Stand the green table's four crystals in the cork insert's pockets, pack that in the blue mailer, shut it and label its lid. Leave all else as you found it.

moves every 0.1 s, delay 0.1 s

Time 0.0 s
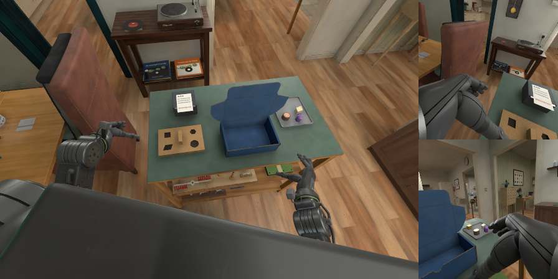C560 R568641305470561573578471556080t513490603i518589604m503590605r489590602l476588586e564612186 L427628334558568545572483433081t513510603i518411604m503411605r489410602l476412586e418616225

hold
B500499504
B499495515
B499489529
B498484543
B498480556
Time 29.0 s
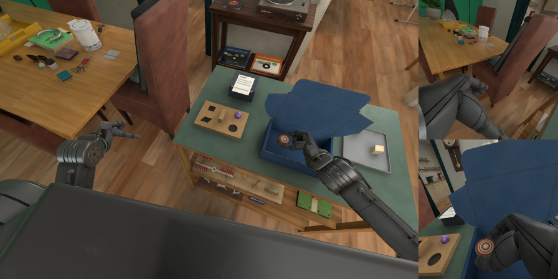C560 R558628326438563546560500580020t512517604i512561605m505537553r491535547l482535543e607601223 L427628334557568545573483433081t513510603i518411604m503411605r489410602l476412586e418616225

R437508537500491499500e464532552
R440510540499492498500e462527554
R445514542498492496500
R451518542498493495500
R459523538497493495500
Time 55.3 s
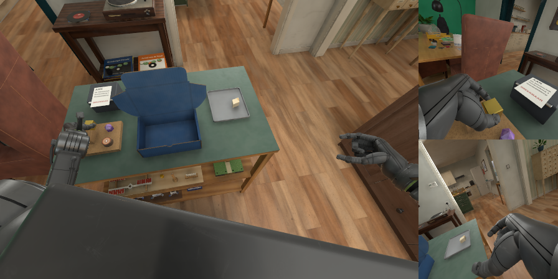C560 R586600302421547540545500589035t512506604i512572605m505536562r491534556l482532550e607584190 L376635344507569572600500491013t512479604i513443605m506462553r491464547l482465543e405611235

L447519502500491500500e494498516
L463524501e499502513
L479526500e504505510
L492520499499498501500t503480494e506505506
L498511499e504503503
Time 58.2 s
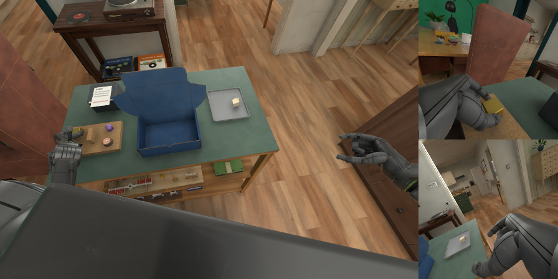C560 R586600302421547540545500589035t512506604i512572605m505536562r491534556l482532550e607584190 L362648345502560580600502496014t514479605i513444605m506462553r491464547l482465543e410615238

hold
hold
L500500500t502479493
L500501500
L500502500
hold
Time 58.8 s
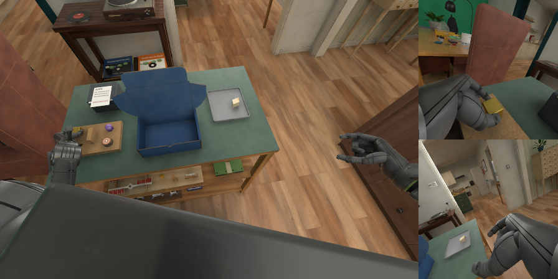C560 R586600303421547540545500589035t512506604i512572605m505536562r491534556l482532550e607584190 L362649345502560580600502496013t513479604i513443605m506462553r491464547l482465543e410615239

L500502500
hold
L500502501
L500502501
L500503501
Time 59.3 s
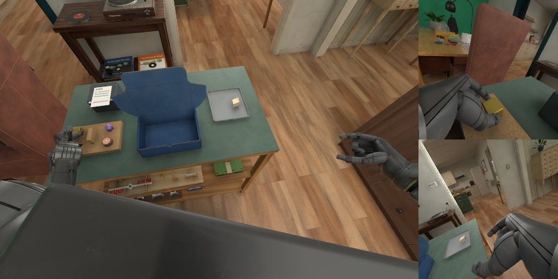C560 R586600303421547540545500589035t512506604i512572605m505536562r491534556l482532550e607584190 L362649345502560580600502496013t514479604i513443605m506462553r491464547l482465543e410615239

hold
L500502501
L500500501
hold
hold
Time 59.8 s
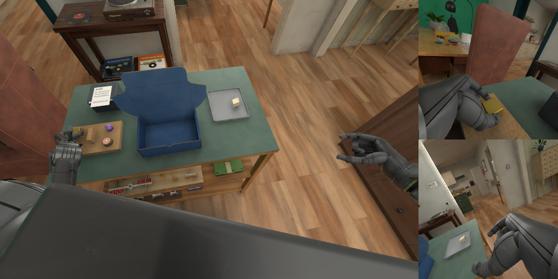C560 R586600303421547540545500589035t512506604i512572605m505536562r491534556l482532550e607584190 L362649345502560580600502496013t513479604i513443605m506462553r491464547l482465543e410615239

L499500501
L499500500
L499499501
hold
L499501502
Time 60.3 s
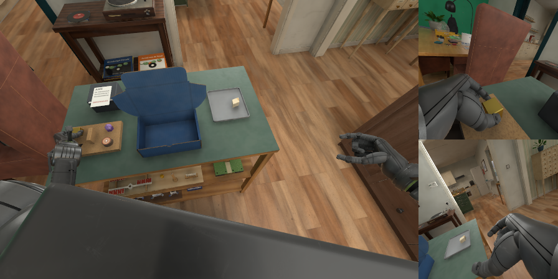C560 R586600303421547540545500589035t512506604i512572605m505536562r491534556l482532550e607584190 L362648345502560580600502496013t513479604i513444605m506462553r491464547l482465543e410615239

L499502501
L500502500
L500502499
L499502500
L499502501t501479494
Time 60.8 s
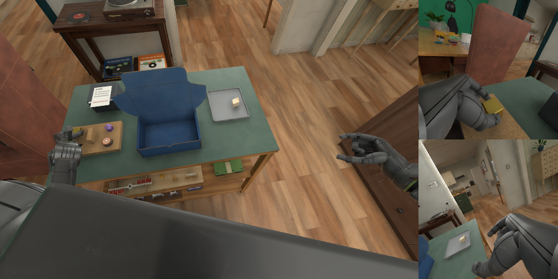C560 R586600303421547540545500589035t512506604i512572605m505536562r491534556l482532550e607584190 L362649345502560580600502496014t513479604i513444605m506462553r491464547l482465543e410615239

L499503501
hold
L500501502
L501498500
L501499499
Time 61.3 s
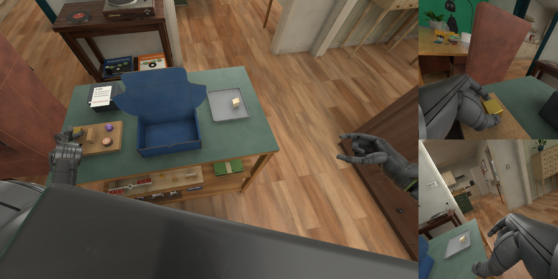C560 R586600302421547540545500589035t512506604i512572605m505536562r491534556l482532550e607584189 L362649345502560580600502496014t512479605i513444605m506462553r491464547l482465543e410615239

hold
L500502499
L500503499
L500504499500500499500
L500504499
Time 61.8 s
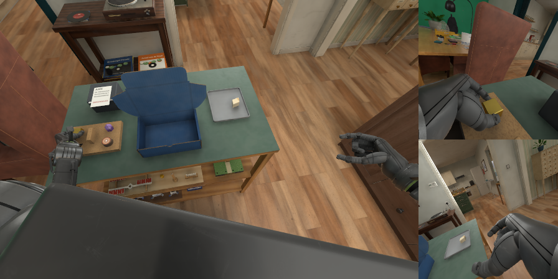C560 R586600302421547540545500589035t512506604i512572605m505536562r491534556l482532550e607584190 L362650345502560580600501496014t513479605i513444605m506462553r491464547l482465543e410616239

L500504499
L500504499
L500504500499499499500
L500504500498499499500
L500504500497500499500
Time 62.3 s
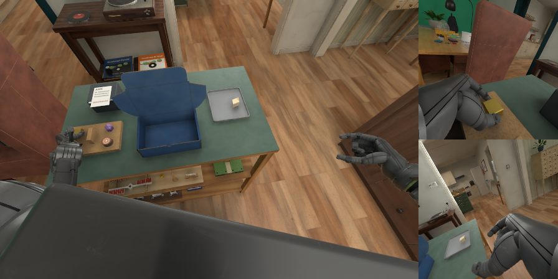C560 R586600303421547540545500589035t512506604i512572605m505536562r491534556l482532550e607584190 L361651345502562579600501497014t513479605i513444605m506462553r491464547l482465543e410616240

L500503500495500500500
L500502500494501500500
L500502500493501500500
L499502500494501500500
hold
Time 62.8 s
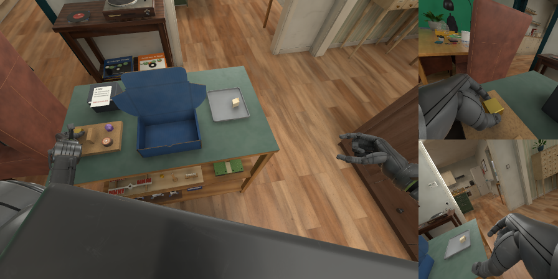C560 R586600302421547540545500589035t512506604i512572605m505536562r491534556l482532550e607584190 L362651345503567574600501496013t514479605i513444605m506462553r491464547l482465543e407614240

L500503499
L500500500501500500500
hold
hold
hold
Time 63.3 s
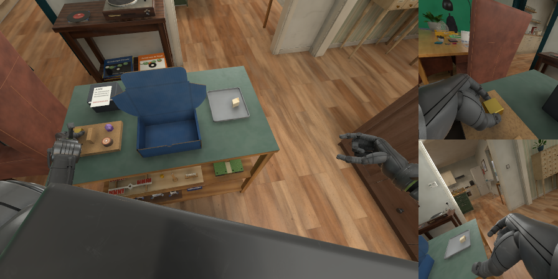C560 R586600302421547540545500589035t512506604i512572605m505536562r491534556l482532550e607584190 L362651345503567574600501496014t514479605i513444605m506462553r491464547l482465543e407614240

hold
Lt500489497i501510497
Lt501500500i500501500
Lt500501500i500499500
Lt500502500i500499500
Lt500502500i500498500
Lt500502500i500498500
Lt499508500i500491500m500501503r500502502l500500502
Lt499507500i500490500m500500505r500502503l500501503
Li500490500m500500505r500501506l500502505
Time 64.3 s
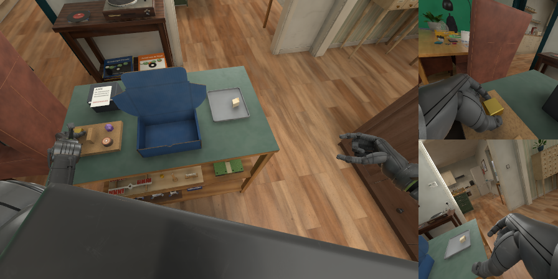C560 R586600302421547540545500589035t512506604i512572605m505536562r491534556l482532550e607584190 L362651345503567574600501496025t514486605i513434605m506463555r491465549l482465544e407614240

Lt498503500i500497500m500500505r500501505
Li500501500m500501504l500500503
Li500503500m500501504r500500502l500500501
L500493499t498502500r500500502l500500501
L500480499
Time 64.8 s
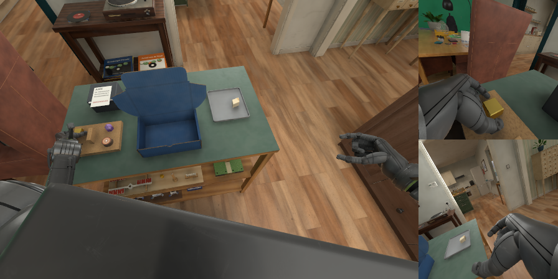C560 R586600302421547540545500589035t512506604i512572605m505536562r491534556l482532550e607584190 L362651345503567574600501496028t513488605i513433605m506464562r492466555l482467549e407614240

L506466497503501500500l501500501
L518456492508502499500t500499500e499495478
L532458485513504498500
L544465480518506498500l500500501
L553475477522508497500
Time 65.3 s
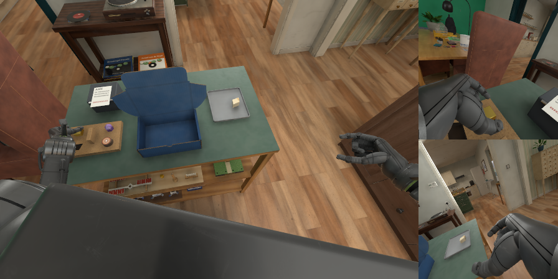C560 R586600302421547540545500589035t512506604i512572605m505536562r491534556l482532550e607584190 L372635341507556582600500491028t512488605i513433605m506464562r492466556l482467550e409613231

L559483476523509497500
L564487478521510497500e554508462
L568489482517511498500e550505467
L570491488512512499500e541501474
L572492494506513499500
